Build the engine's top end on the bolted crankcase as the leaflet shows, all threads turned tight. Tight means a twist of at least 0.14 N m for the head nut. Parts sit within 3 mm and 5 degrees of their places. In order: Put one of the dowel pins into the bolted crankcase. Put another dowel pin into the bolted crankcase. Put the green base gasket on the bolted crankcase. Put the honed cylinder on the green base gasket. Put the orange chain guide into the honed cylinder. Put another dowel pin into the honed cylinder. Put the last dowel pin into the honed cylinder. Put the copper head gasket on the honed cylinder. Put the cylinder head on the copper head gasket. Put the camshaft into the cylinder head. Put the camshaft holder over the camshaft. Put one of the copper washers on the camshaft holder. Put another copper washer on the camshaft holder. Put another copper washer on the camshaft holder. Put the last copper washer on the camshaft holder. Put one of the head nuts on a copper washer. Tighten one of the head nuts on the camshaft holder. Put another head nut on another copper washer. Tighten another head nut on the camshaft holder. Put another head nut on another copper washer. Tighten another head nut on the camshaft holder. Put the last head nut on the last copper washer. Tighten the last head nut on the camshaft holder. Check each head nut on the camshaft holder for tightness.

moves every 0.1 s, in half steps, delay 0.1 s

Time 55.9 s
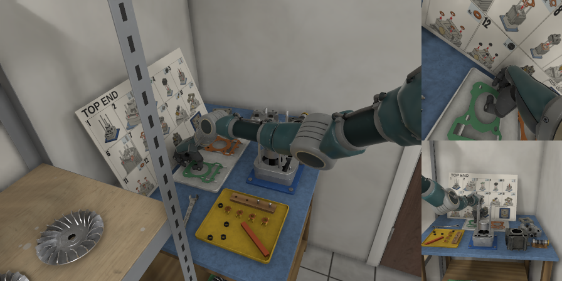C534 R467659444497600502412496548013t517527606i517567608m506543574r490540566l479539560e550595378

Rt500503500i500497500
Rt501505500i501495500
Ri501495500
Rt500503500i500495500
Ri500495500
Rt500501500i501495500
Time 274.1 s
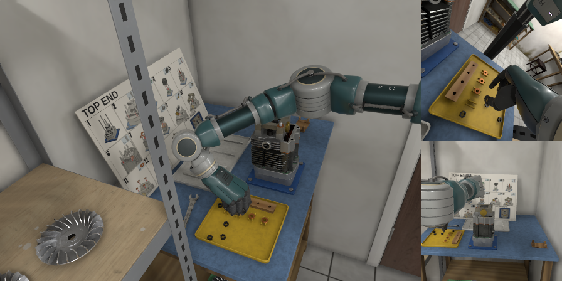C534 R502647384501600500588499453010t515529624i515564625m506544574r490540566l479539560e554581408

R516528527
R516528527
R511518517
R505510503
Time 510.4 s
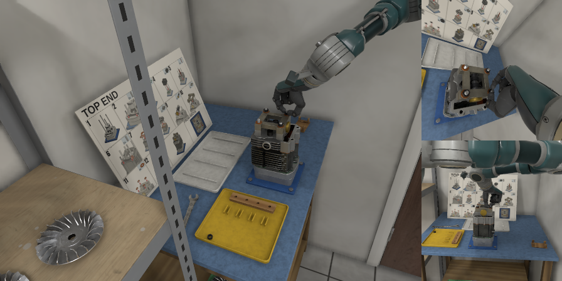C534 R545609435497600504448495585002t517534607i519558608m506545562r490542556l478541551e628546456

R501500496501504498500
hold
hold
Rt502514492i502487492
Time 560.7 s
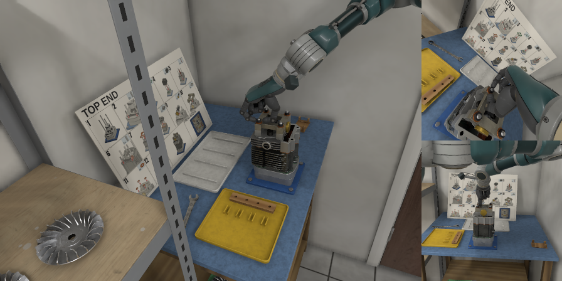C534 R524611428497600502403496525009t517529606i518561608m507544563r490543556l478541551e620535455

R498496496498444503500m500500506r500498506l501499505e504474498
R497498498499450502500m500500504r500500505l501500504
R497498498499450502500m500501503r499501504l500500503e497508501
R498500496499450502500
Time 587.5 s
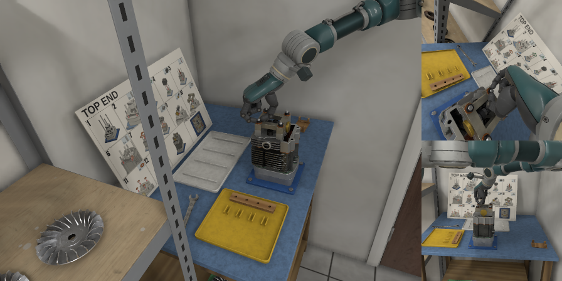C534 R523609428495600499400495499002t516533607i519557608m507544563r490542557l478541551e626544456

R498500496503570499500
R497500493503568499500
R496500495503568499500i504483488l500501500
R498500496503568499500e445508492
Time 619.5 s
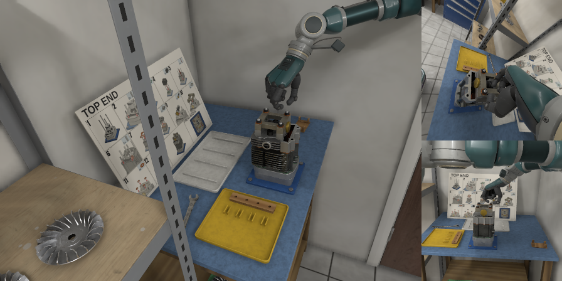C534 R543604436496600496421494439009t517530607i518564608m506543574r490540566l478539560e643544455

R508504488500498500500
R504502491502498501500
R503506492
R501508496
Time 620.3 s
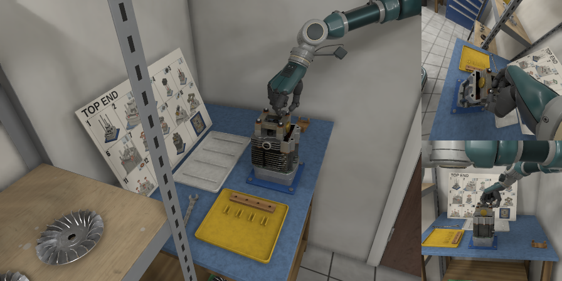C534 R544609434496600497422495437009t517530607i518564608m506543574r490540566l478539560e643544455

hold
Rt500503500i500497500
Rt500505500i500495500
Ri500495500
Ri500495500
Rt500498500i500494500
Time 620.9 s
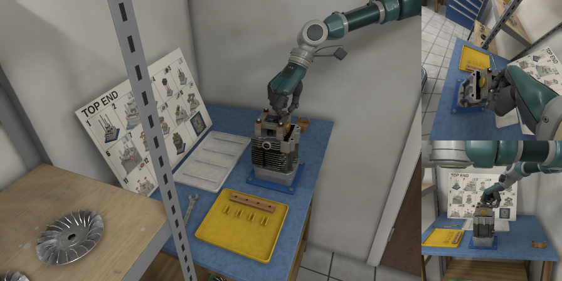C534 R544609435496600497422495437003t517534607i518560608m506543574r490540566l478539560e643544455

Rt500496500i500497500
Rt501502498i501496497m500500499r500500499l500500499
R501500498500504500500m500500498r500501498l500500498
R501500498500508500500t500505498i501495497m500500497
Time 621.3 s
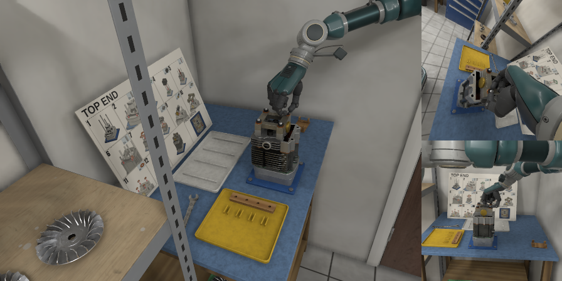C534 R544609434496600497422495437003t517532607i518557609m506543574r490540566l478539560e643544455

R502498497500512500500t500505498r500501498l501501498
R502500497500518500500i501494497m500500498r500500498
R501500498500526500500t501505498i501493497
R501500498501532498500t501506497i501492496m500500498l500500499
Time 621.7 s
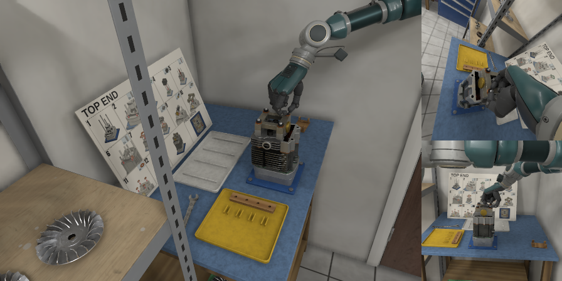C534 R544609434495600497417494445002t517534606i518558608m506543571r490541563l479540557e644544455

R501500498501534498500
R501500498502534501500t502507497i502491495r500500499l500500499
R501500498502534501500t502508496i502490494r500501498
R501500498500534500500
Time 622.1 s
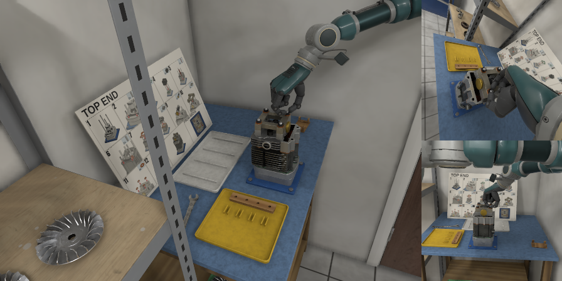C534 R544609435495600498406495466002t517534606i518558609m506543569r490541562l479540556e648543454

R501500498500534500500t503509495i502489493m500501499l500500499
R503500499500534500500
R501500498500534500500t503511495i502488493m500500498r500500499
R501500498500534500500
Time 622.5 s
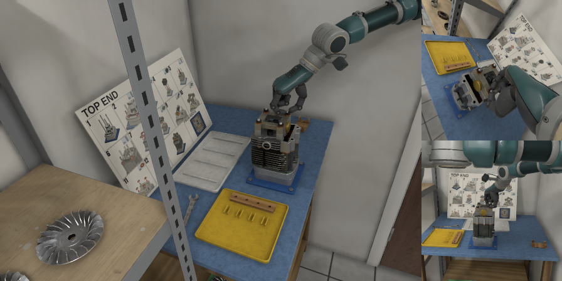C534 R544609435495600499401495490002t516534606i518558609m506544568r490541561l478540555e649543454

R501500498502530501500t504512494i503487492m500500499l501501499
R501500498502524501500
R502500501500516500500t505513493i503485491m500500499r500500499
R502500501500512500500t505514492i503485490m500500499l500500499
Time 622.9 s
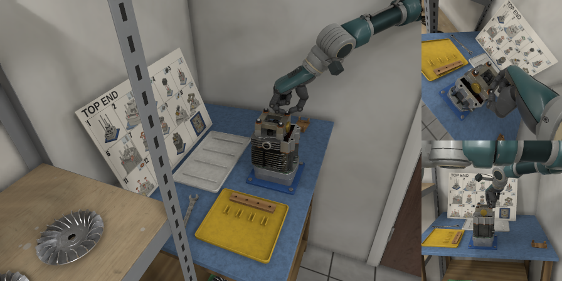C534 R544609434494600501401494509002t515534606i518558609m506544567r490541560l479540554e649543454

hold
R501500498t505515491i502484489r500501499
hold
Rt505517491i502483489m500501499r500501499l500500499
Rt505513493i502486492
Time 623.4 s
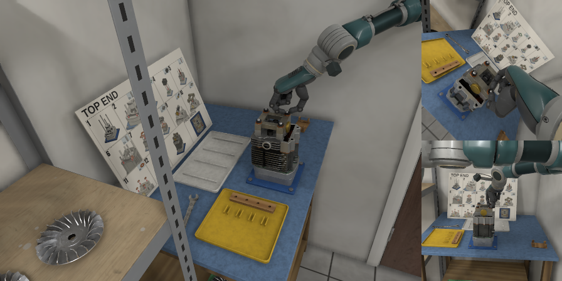C534 R544609435494600501401494516002t515534606i520558609m506544566r490542559l478541553e649544454

Rt502505498i501495498m500499500
Rt501499500i501500500m500499501r500500501l500500501
Rt499498500i501502500
Rt499497501i500503500
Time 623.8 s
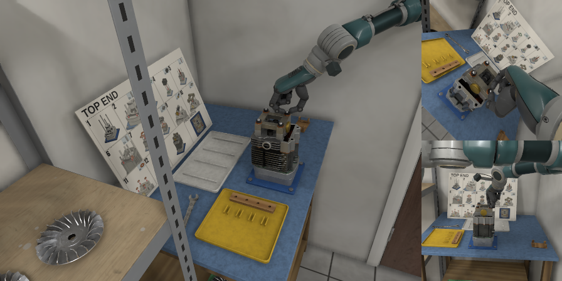C534 R544609435494600501401494516002t516533607i519558609m506544566r490542558l478541553e649544454

Rt499497500i500504500
Rt500497500i499505500m500500502r500499501l501500501
Rt501499499i499503499m500500505r500498503l501498503
Rt502500500m500500506r500499504
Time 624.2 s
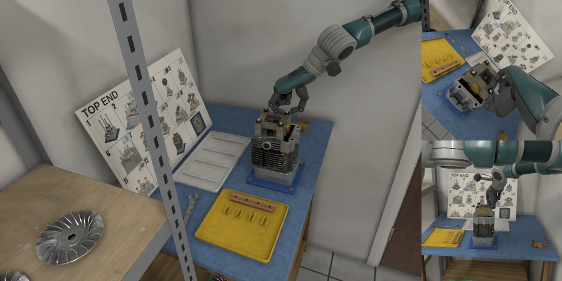C534 R544609435495600501401494516008t515530607i519562609m506544567r490542559l478541554e649544454

Rm500500505r500499505l501498503
Rr500499503l500500502
Rt501500500m500500502r500500502
Rr500500501l500500501
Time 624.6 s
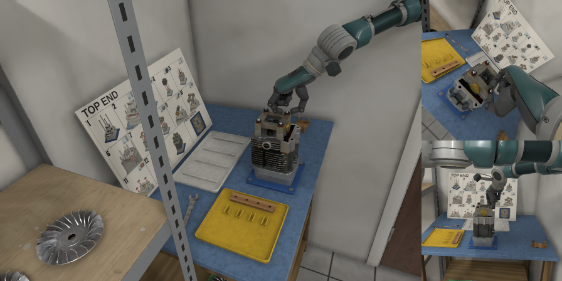C534 R544609435494600501401494516009t517530607i518564608m506543573r490540565l479539558e649544454

Rr500500501l500500502
R501500496500494500500
R501500496500486500500
R499498497500476500500
R499498497500464500500
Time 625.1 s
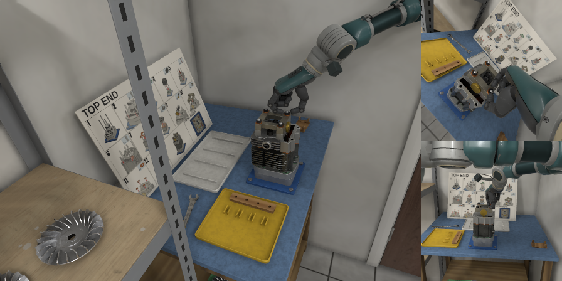C534 R544609435495600501401494511009t517530607i518564608m506543574r490540566l478539560e649544454

R501500496498450499500
R502502497498440499500
R501500496500436500500
R501498496500434500500e474498507
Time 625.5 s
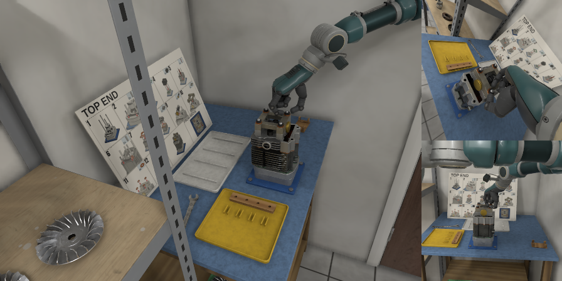C534 R544609435496600499403495477009t517530607i518564608m506543574r490540566l478539560e649543454

R501498496499432502500
R499496494499432502500
R500498493499432502500
R501498496500432500500
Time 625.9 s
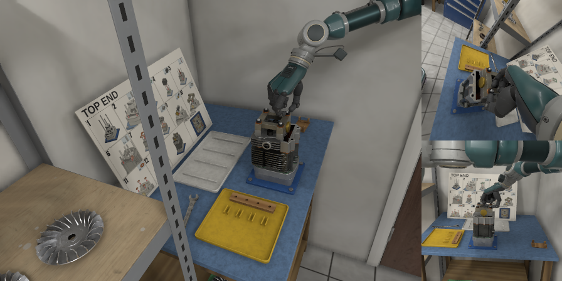C534 R544609434496600497425495434009t517530607i518564608m506543574r490540566l478539560e642544455

R502500497498442499500
R502498497498454499500
R502498497500468500500e466498501
R501498498502478501500
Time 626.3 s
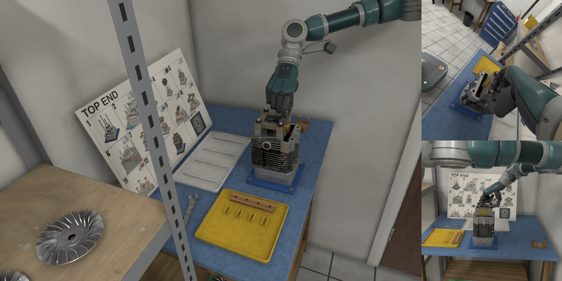C534 R544609434498600494459494409009t517530607i518564608m506543574r490540566l478539560e632546456

hold
R502500497501496498500
hold
hold
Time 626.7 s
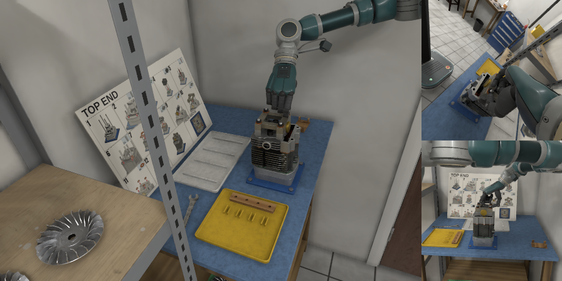C534 R544609434498600495469495405009t517530607i518564608m506543574r490540566l478539560e629545456

Rt500502500i500497500
Rt500505500i500495500
Ri500495500
Ri500495500
Rt500497500i501495500
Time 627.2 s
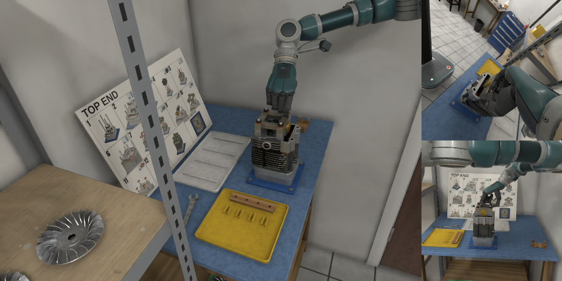C534 R544609434498600495469495405003t517533607i518560608m506543574r490540566l478539560e628545456

Ri501495500
Rt501505497i502493496m500500499r500500499l501501499
Rt502514493i503487491m500500497r500500497l501500497
Rt503521487i504482485l501500497
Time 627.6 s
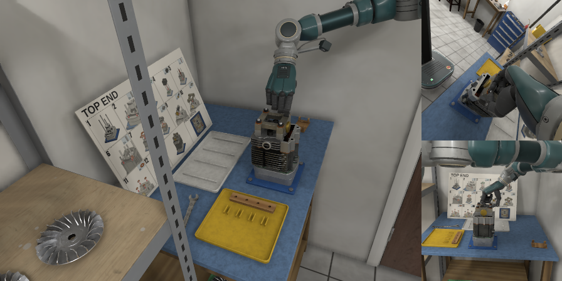C534 R544609434498600495469495405003t517532606i519556609m506543574r490540566l479539560e628545456

Rt503520488m500500497r500500497l501500497
Rt503522487i505479484m500500497r500500497l501500497
R501500498500504500500m500500497r500500497
R501500498500508500500t503521487m500500497r500500497l500500498
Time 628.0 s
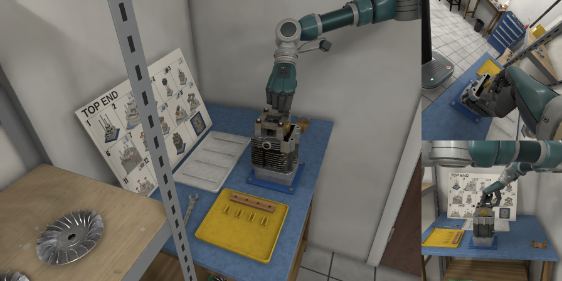C534 R544609434498600495469495405002t517534606i518557609m507544570r490540562l480539556e628545456

R501502498500514500500m500500497r500500497l500500498
R501502498500518500500
R501502498500524500500m500500497r499501498l500501498
R499502497500530500500
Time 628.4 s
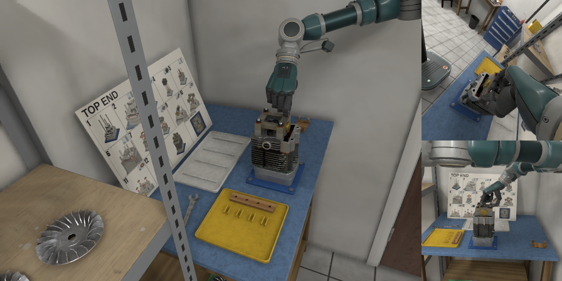C534 R544609434498600495460495408002t516534607i519557609m507544566r491540558l479539553e631545456

R499502497502534501500
R499502497502536501500m500501498r500501499l500501499
R498502499500536500500
R498502499500536500500
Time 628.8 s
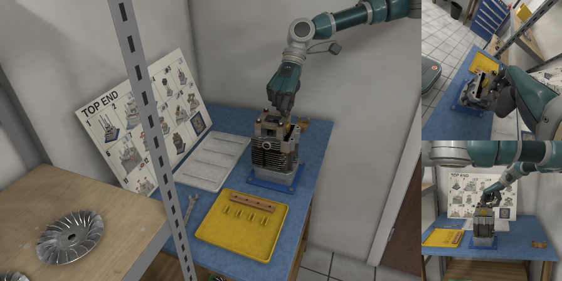C534 R545609434497600496441495420002t514534607i519557609m507544564r490541557l479540552e637545456

R497502501502536501500r500502499l500501499
R497502501502536501500
R497502501499536502500t509521486i504479484
R496502502500536500500
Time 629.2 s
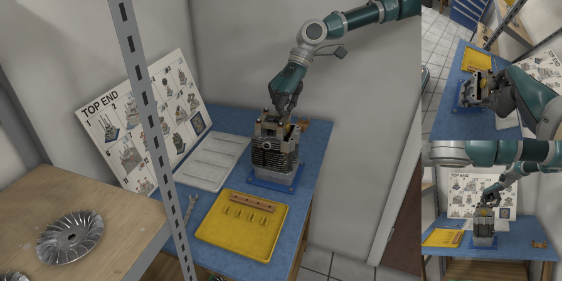C534 R545609434496600497423495437002t511534607i519557609m507545563r490542556l478542551e642544455

R496502502500530500500
R496502502502524501500t511522486
R495502504502518501500
R495502504500514500500
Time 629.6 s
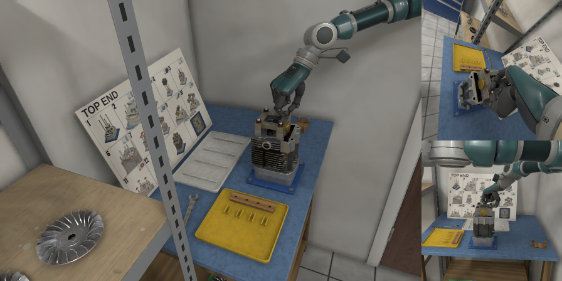C534 R545609434496600497412495453002t511534607i519557609m507545563r490543556l478542551e646543454

hold
hold
hold
Rt506513493i501488493
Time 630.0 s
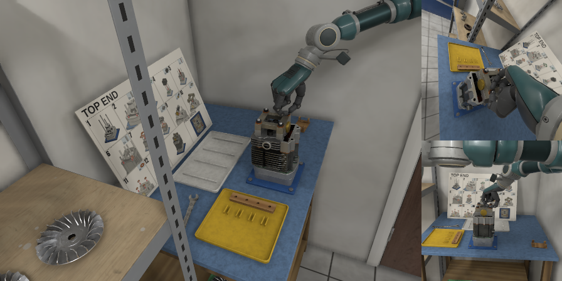C534 R545609433495600498409495460002t512534607i519556609m507545563r490543556l478542551e647543454

Rt501501499i500499499
Rt499499500i499501500
Rt498497501i496504501
Rt498497501i498502500
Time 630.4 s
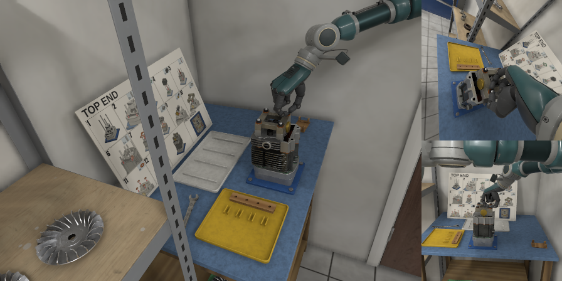C534 R545609434495600498409495460002t514534607i521557609m507545563r490543556l478542551e647543454

Rt499496501i500503500
R502498497t501495500i499508499m500499504r500498502l500499501
Rt503498499i498506499m500500506r500498506l501498505
Rt504501499i498503499m500500506r500500505l500498504
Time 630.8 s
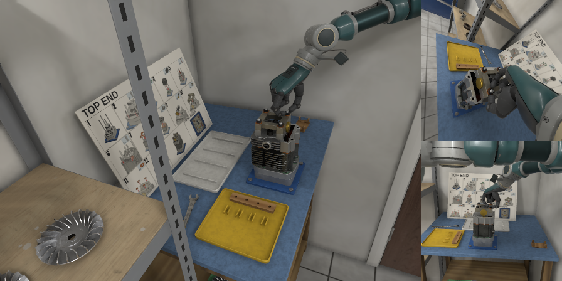C534 R544609435495600498408495460010t513528608i520563608m507544565r490542557l478541551e647543454

R501498496m500500506r500499503l501499506
Rm500499505r500500502
Rt501501500m500499504r500500502l501500504
Rr500500502l500500502
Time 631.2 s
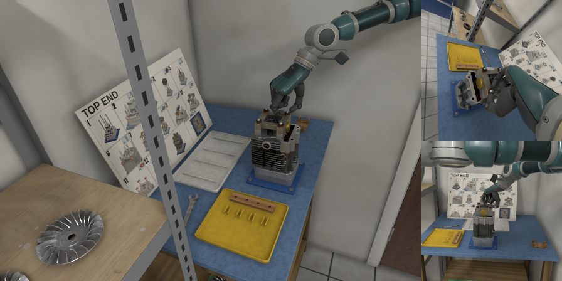C534 R544609435495600498409495460009t516530607i518564608m507543573r490541562l479539558e647543454

Rr500500502
Rr500500502
R499490497r500500502
R498472496
R487466494500496500500r500499501
R466478489500488500500
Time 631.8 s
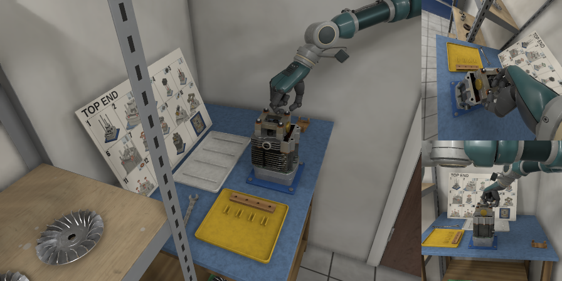C534 R544607434495600498409495460008t517531607i518564608m507543574r490541565l479539559e647543454

R448492487500480500500e437498511
R442502486500478500500
R442502486502478501500
R446502483500478500500
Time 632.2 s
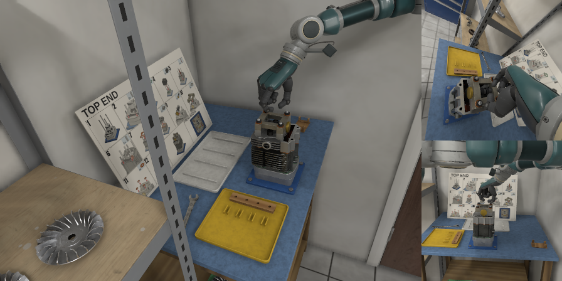C534 R534604433496600497414495449008t517530607i518564608m507543574r490540566l479539559e636542456

R451500484500480500500
R458500487500484500500
R472500491500490500500
R487500494
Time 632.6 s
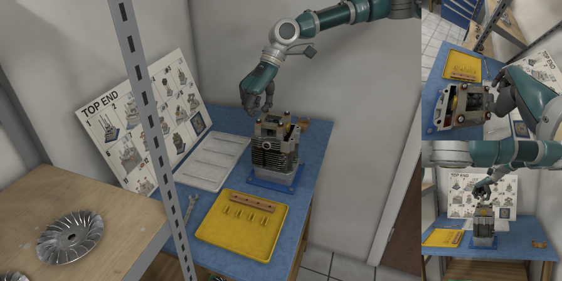C534 R524604430496600497422495438008t517530607i518564608m507543574r490540566l479539559e622544456

R496498495502498501500
hold
hold
hold
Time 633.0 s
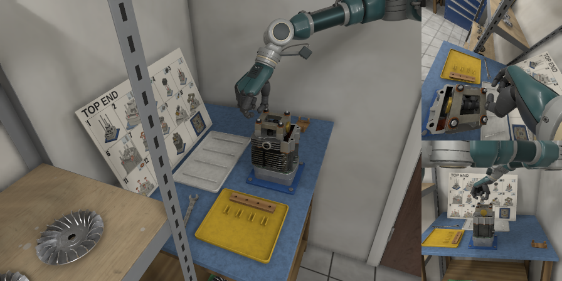C534 R522605429496600497424495435008t517530607i518564608m507543574r490540566l479539559e620545456

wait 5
R506502492
R510506485500502500500
R510506485
R507504490
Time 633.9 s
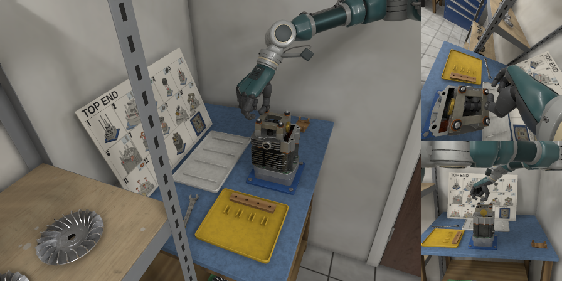C534 R523605428496600497424495436008t517530607i518564608m507543574r490540566l479539559e621545456

R504506493
R501508496
R501514496
R502518497
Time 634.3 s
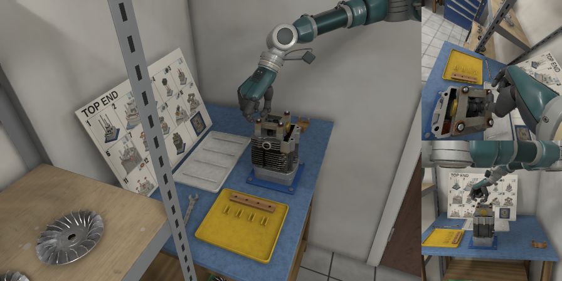C534 R523607427496600497424495436008t517530607i518564608m507543574r490540566l479539559e621545456

R502512497
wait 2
Rt501503499i500497500
Rt500505499i500495500
Ri500495500
